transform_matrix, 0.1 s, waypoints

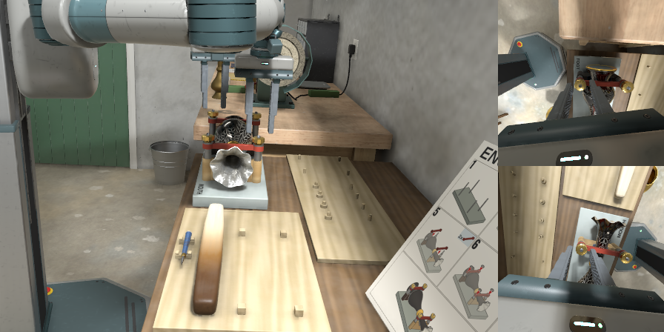R 502 -284 965, 0 0 -100, -98 20 0, 40. L 439 -47 972, 0 0 -100, 100 -5 0, 40. Base. Camera 180 -1302 1237, 27 91 -33, 96 -26 5
right matrix: -0.196 -0.981 0.003 0.502 -0.981 0.196 0.002 -0.284 -0.003 -0.002 -1.000 0.965; gripper: 0.040
left matrix: 0.052 0.999 0.005 0.439 0.999 -0.052 0.004 -0.047 0.004 0.005 -1.000 0.972; gripper: 0.040
base: 0.000 0.000 0.000

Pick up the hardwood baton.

right matrix: -0.187 -0.982 0.002 0.510 -0.982 0.187 0.000 -0.282 0.000 -0.002 -1.000 0.984
left matrix: 0.062 0.998 -0.004 0.446 0.998 -0.062 0.003 -0.041 0.003 -0.004 -1.000 0.990
